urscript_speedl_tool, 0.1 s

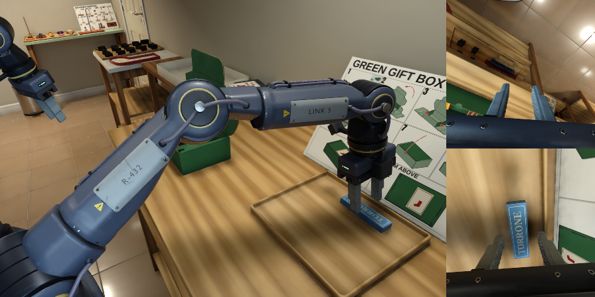R 280 432 474, 14 99 -8, 88 -9 46, 52. L -465 295 707, 14 97 22, -84 0 54, 34. Base. Camera 478, -3 52 86, 100 6 0

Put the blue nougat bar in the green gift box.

speedl(in_tool([0.002, 0.000, 0.056, 0.00, 0.00, 0.00]), a=5) # right
rq_move(134) # right
speedl(in_tool([0.000, 0.000, 0.000, 0.00, 0.00, 0.00]), a=5) # left
rq_move(176) # left
set_base([0.000, 0.000, 0.00])
